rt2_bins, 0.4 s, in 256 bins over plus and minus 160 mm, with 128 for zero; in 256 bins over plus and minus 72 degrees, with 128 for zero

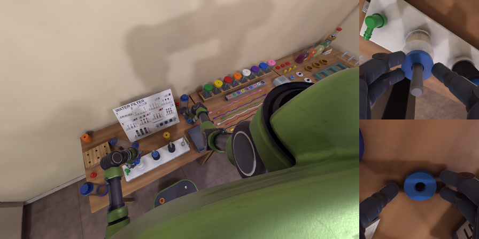R 562 -360 18, 0 0 -100, -86 -51 0, 50, tips 0 -34 145, 12 33 146, -12 33 146. L 392 115 158, 0 1 -100, 43 -90 -1, 31, tips 0 24 145, 12 -24 146, -12 -24 146. Base. Camera 93 -31 1010, 45 -23 -87, -45 -89 0

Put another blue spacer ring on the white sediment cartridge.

0 128 128 128 128 128 128 154 128 128 128 128 128 128 128 128 128 128 128 117 128 128 128 223 128 128 128 128 128 128 128 128 128 128 128 128
